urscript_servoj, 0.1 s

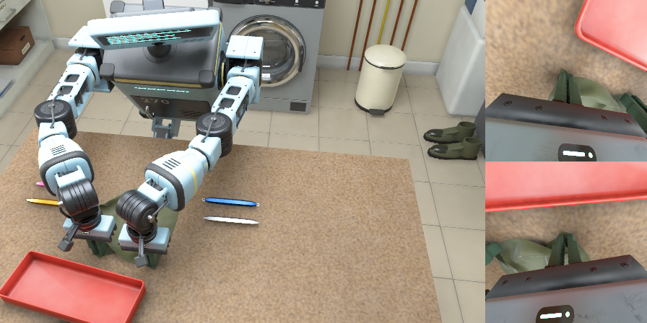R joints 128 2 -92 40 93 -91 -141, 677 -62 14, 1 0 -100, -1 -100 0, 8. L joints 128 -3 -91 27 92 -93 -150, 694 80 13, -1 0 -100, 1 -100 0, 2. Torso joints 277. Base. Camera 1291 380 995, -71 -8 -70, -12 99 1
servoj([2.2425, 0.0275, -1.6047, 0.7011, 1.6304, -1.5891, -2.4579]) # right
rq_move(236) # right
servoj([2.2311, -0.0522, -1.5844, 0.4661, 1.6064, -1.6152, -2.6177]) # left
rq_move(250) # left
set_torso([0.277])
set_base([0.000, 0.000, 0.0000])

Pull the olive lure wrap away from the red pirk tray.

servoj([2.2435, 0.0180, -1.6034, 0.6773, 1.6303, -1.6004, -2.4722]) # right
servoj([2.2322, -0.0354, -1.5795, 0.5073, 1.6092, -1.6192, -2.5955]) # left
rq_move(243) # left
set_base([0.000, 0.000, -0.0001])
